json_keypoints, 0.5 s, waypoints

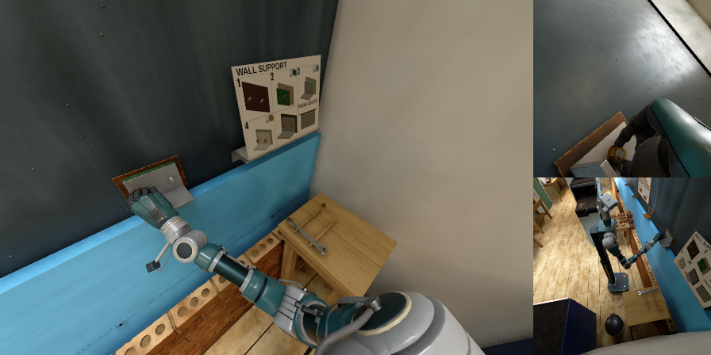R 645 72 1155, 99 13 -8, 3 40 92, 2, tips 1 34 123, 17 57 125, 7 45 63, -10 43 56, -22 42 51. Base. Head -32 40. Camera 125 -44 1542, 65 -40 -64, -53 -85 0
{"arm": {"points": [526.6, 56.9, 1165.5, 644.9, 68.0, 1145.4, 645.4, 76.7, 1165.6], "thumb": [1.1, 33.9, 122.6], "index": [16.9, 57.1, 124.9], "middle": [6.5, 44.6, 62.8], "ring": [-10.4, 42.6, 56.0], "little": [-22.0, 41.6, 50.8]}, "base": [0.0, 0.0, 0.000], "head": [-0.556, 0.698]}

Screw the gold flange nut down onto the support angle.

{"arm": {"points": [527.3, 55.4, 1164.9, 645.7, 66.2, 1145.8, 646.3, 73.9, 1164.3], "thumb": [3.1, 40.4, 121.4], "index": [17.6, 51.4, 122.9], "middle": [6.5, 44.5, 63.2], "ring": [-10.7, 43.0, 55.6], "little": [-21.5, 41.3, 51.1]}, "base": [0.0, -0.1, -0.001], "head": [-0.555, 0.698]}
